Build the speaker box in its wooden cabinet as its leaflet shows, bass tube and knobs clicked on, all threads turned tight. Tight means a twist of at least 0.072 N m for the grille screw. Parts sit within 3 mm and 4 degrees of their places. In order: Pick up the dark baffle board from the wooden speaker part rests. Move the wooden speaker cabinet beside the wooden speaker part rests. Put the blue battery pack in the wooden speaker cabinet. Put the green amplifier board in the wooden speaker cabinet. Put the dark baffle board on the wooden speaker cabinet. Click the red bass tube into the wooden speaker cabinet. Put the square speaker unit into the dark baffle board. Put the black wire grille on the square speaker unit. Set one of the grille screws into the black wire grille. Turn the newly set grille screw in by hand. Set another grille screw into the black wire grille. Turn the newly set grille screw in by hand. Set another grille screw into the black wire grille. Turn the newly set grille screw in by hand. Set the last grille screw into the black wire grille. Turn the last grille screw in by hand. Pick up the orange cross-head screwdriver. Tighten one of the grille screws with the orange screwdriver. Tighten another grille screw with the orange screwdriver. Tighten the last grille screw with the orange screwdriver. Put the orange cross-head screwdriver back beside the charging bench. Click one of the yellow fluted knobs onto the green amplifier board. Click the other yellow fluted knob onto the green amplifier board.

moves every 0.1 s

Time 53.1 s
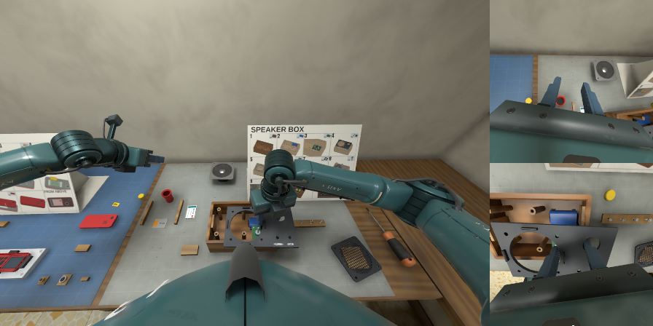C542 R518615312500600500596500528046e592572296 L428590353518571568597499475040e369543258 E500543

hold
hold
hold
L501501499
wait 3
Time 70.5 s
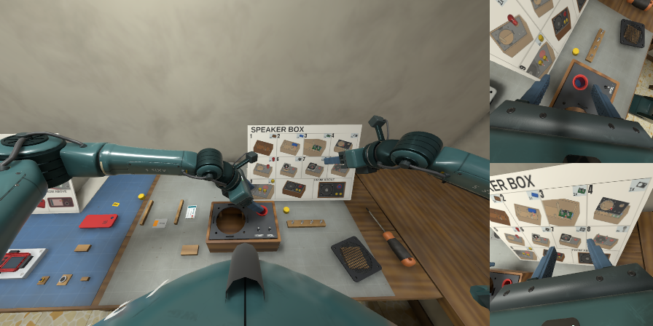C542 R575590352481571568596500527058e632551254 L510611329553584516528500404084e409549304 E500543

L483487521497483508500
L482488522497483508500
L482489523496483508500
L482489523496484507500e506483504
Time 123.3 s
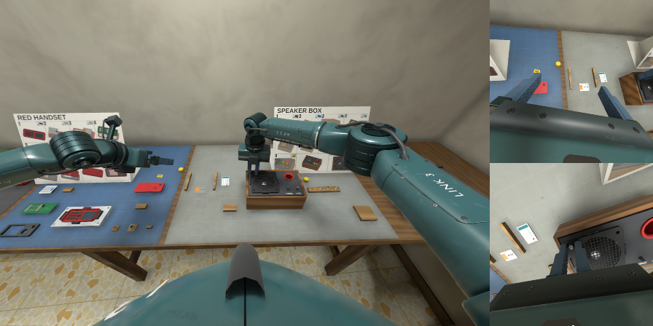C542 R509619363500600500600500503015e562549311 L428590353519571568597499474110e369542258 E500543

R500499500501444501500
R500500500501443500500
R500501500500443500500
R500500500500444501500
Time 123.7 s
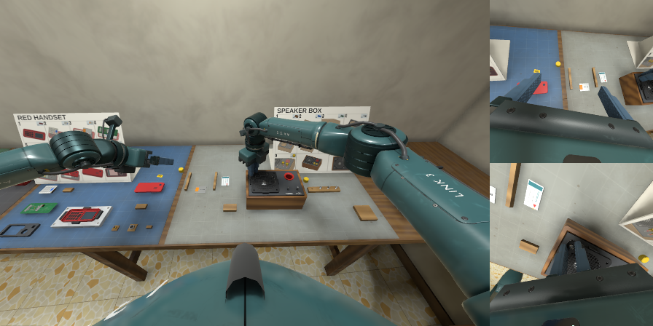C542 R509619363500600500565500576015e562549311 L428590353519571568597499474110e369542258 E500543

R500500500501444501500
R500500500501443501500
R500500500501443500500
R500500500501444500500
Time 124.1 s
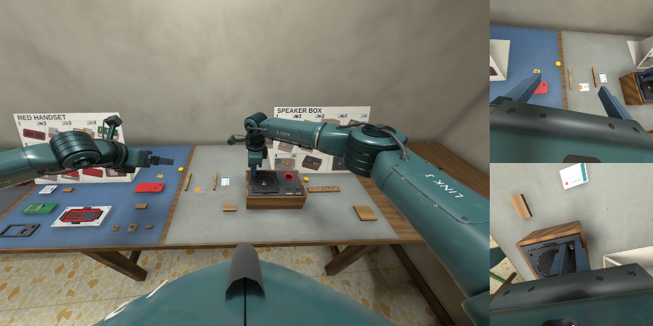C542 R509619363500600500488500599015e562549311 L428590353519571568597499474110e369542258 E500543

R500500500500444500500
R500500500500443501500
R500500500501443501500
R501500500501444501500
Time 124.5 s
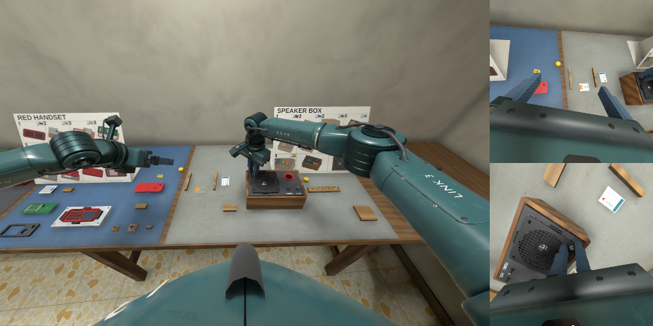C542 R509619363500600500418500558015e562550311 L428590353519571568597499474110e369542258 E500543

R500500500501444500500
R500500500501443500500
R500500500500443500500
R500500500500444500500
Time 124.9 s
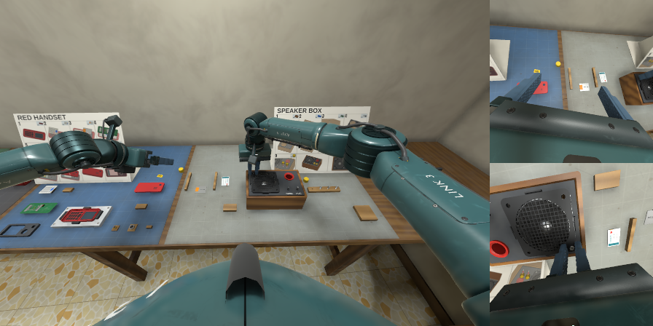C542 R509619364500600500402500478015e562550311 L428590353519571568597499474110e369542258 E500543

R499500500500456501500
R500500500500478500500
R501500500500494500500
R500500500
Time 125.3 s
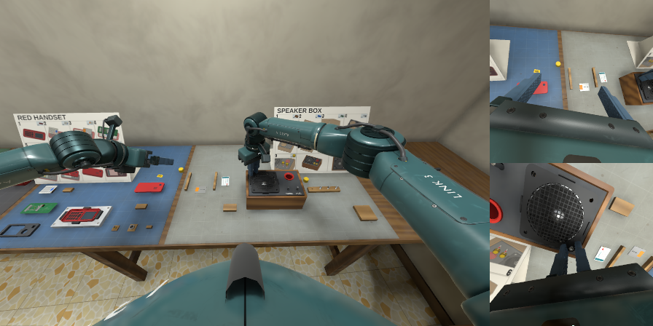C542 R509619363500600500419500441015e562550311 L428590353519571568597499474110e369542258 E500543

hold
R500500500500501500485
hold
hold
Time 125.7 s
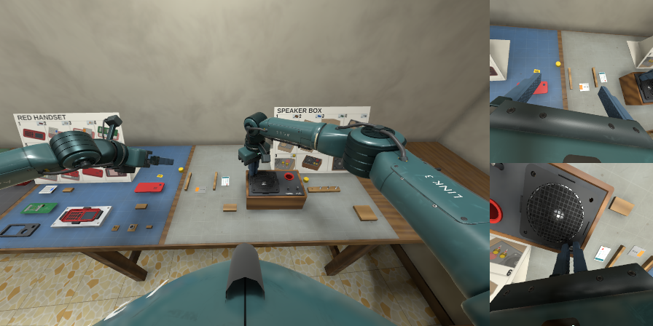C542 R509619364500600500419500442008e562550311 L428590353519571568597499474110e369542258 E500543

hold
R500500500500503500500
R500500500500523500500e499496501
R500500500500544500500
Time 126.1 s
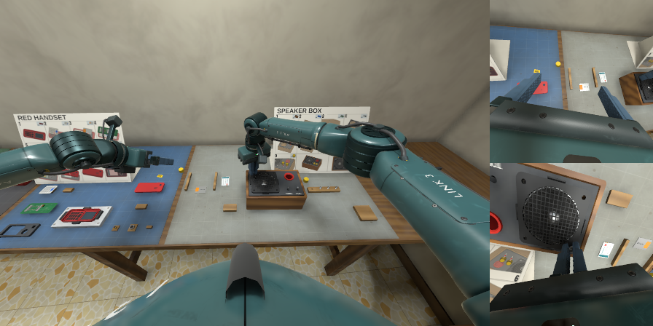C542 R509620363500600500408500462007e562550311 L428591353519571568597499474110e369542258 E500543

R500500500499554499500
R500500500499556499500
R500500500499557499500
R501500500500557500500
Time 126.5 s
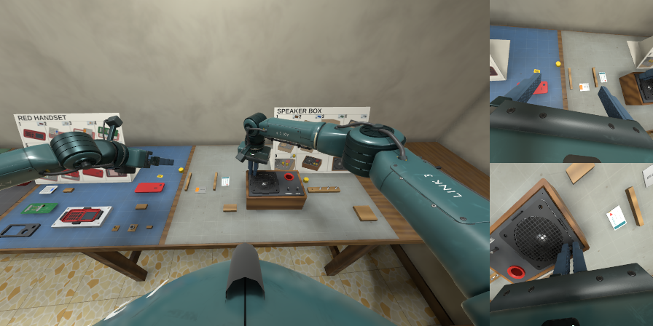C542 R509620363500600500409500542007e561549311 L428591353519571568597499474110e369542258 E500543

R501500500500556500500
R501500500499556499500
R501500500499557499500
R501500500499557499500
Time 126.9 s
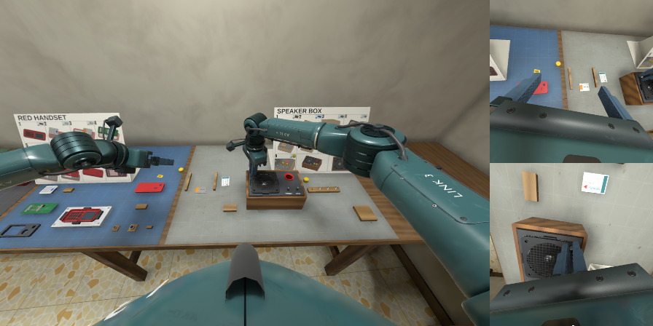C542 R509620364500600500470500595007e562549311 L428591353519571568597499474110e369542258 E500543

R502500500499557499500
R502500499499556499500
R502500499499556499500
R502500499499557499500
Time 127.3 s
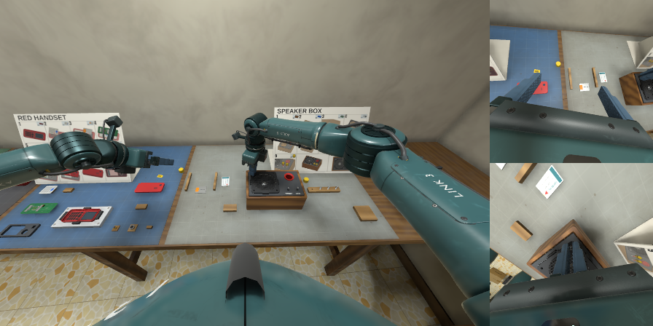C542 R509620364499600501550500587007e562549311 L428591353519571568597499474110e369542258 E500543

R501500499499557499500
R501500499498557499500
R501500498498556499500
R501500498499556500500
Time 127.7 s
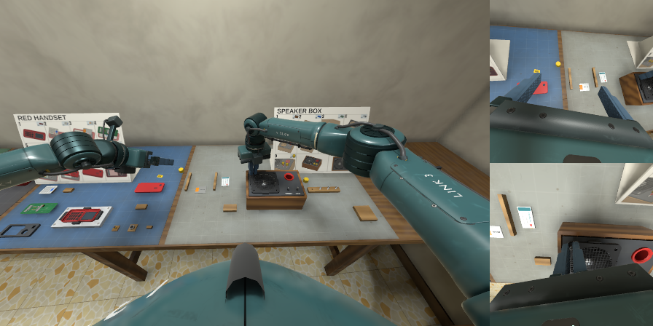C542 R509620364500600501598500521007e562549311 L428591353519571568597499474110e369542258 E500543

R501500498499556500500
R501500498498557499500
R500500498498557499500
R500500498499556499500
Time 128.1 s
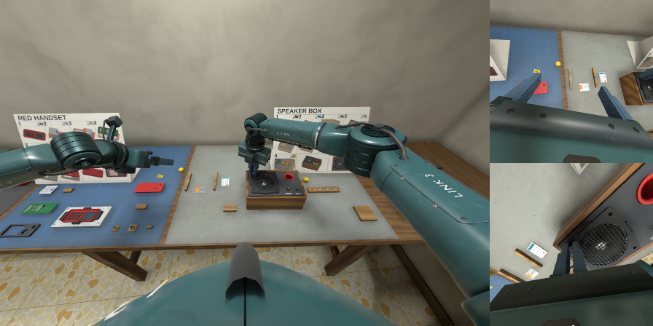C542 R509620364500600501581501442007e562549311 L428591353519571568597499474110e369542258 E500543

R500500498499556499500
R500500498499557500500
R500499499498557500500
R500499499498556500500e498496501
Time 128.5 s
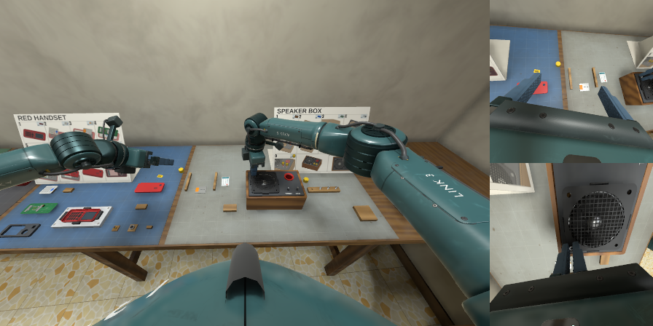C542 R509620364500600500511500401007e562549311 L428591353519571568597499474110e369542258 E500543

R499499499499556499500
R499499499499552499500
R499499499500533500500
R500499500500513500500
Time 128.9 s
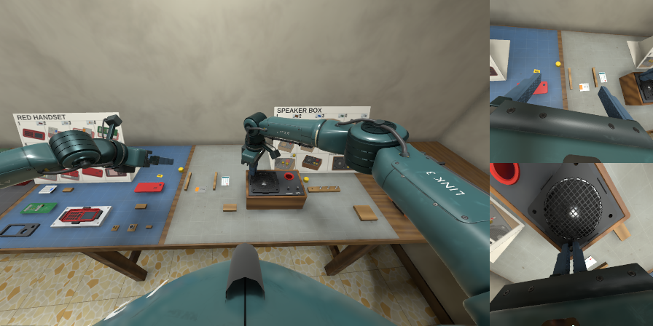C542 R509619364500600500453501412007e562547311 L428590353519571568597499474110e369542258 E500543

hold
hold
hold
R500499500500500500510
R500499500500500500507
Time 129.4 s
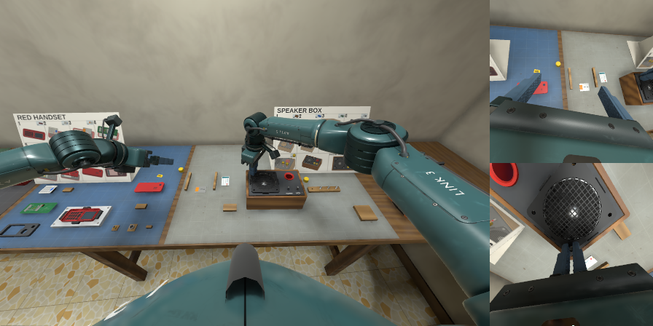C542 R509619364501600500452500412010e561547311 L428590353519571568597499474110e369542258 E500543

hold
hold
R500501500
hold
R500501500500487501500
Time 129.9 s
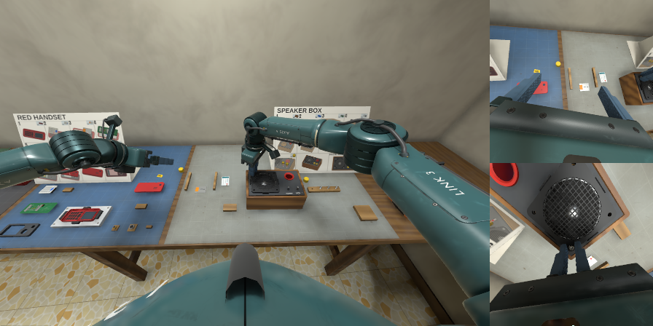C542 R509619364501600500452500412014e561547312 L428590353519571568597499474110e369542258 E500543

R500500500500466501500
R500500500501451500500
R500500500501446500500
R500500500501445501500
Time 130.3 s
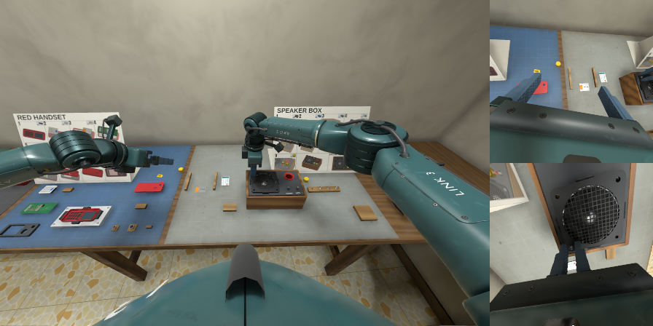C542 R509619364500600500513500401014e562548312 L428590353519571568597499474110e369542258 E500543

R500500500500445501500
R500500500501445500500
R499500500501445500500
R500500500501445501500
